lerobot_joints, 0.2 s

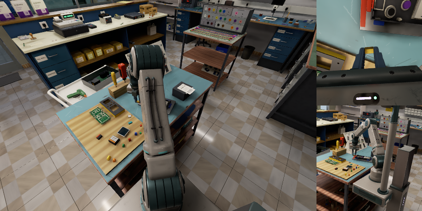R joints 35 40 9 90 -8 50 34, 556 -273 86, 0 0 -100, -83 -55 0, 20. Torso joints 549. Base. Camera -18 93 704, 51 -49 -70, -69 -72 0
{"j1.pos": 35.2, "j2.pos": 40.4, "j3.pos": 9.3, "j4.pos": 90.0, "j5.pos": -8.1, "j6.pos": 50.2, "j7.pos": 33.6, "grip.pos": 18, "t1.pos": 549.3, "forward.pos": 0.0, "left.pos": 0.0, "turn_left.pos": 0.0}

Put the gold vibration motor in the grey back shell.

{"j1.pos": 38.0, "j2.pos": 44.3, "j3.pos": 7.6, "j4.pos": 82.6, "j5.pos": -6.9, "j6.pos": 53.3, "j7.pos": 32.8, "grip.pos": 14, "t1.pos": 549.3, "forward.pos": 0.1, "left.pos": 0.0, "turn_left.pos": 0.0}
